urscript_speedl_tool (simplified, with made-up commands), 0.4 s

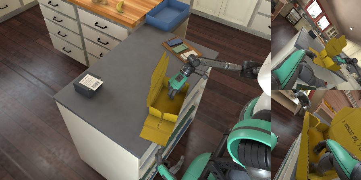R 224 994 817, -5 100 4, -77 -1 -64, 34, tips 12 21 124, 24 74 125, 6 68 124, -10 40 64, -21 39 58. L 165 981 453, 43 4 90, 90 0 -43, 84, tips 15 3 124, 24 -96 126, 6 -96 125, -10 -40 66, -21 -39 59. Base. Camera 1871, 0 76 65, 100 0 0

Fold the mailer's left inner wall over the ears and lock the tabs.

right: speedl(in_tool([0.000, 0.000, 0.000, 0.00, 0.00, 0.00]), a=5)
right: rq_move(152)
right: set_thumb([-0.004, -0.048, 0.010])
right: set_index([0.004, 0.029, 0.004])
right: set_middle([0.000, 0.027, 0.007])
right: set_ring([0.000, 0.000, 0.003])
right: set_little([-0.001, 0.000, 0.004])
left: speedl(in_tool([-0.107, -0.009, 0.095, 0.00, 0.00, 0.00]), a=5)
left: rq_move(32)
left: set_thumb([0.000, 0.000, 0.000])
left: set_index([0.000, 0.000, 0.000])
left: set_middle([0.000, 0.000, 0.000])
left: set_ring([0.000, 0.000, 0.000])
left: set_little([0.000, 0.000, 0.000])
set_base([0.000, 0.000, 0.000])
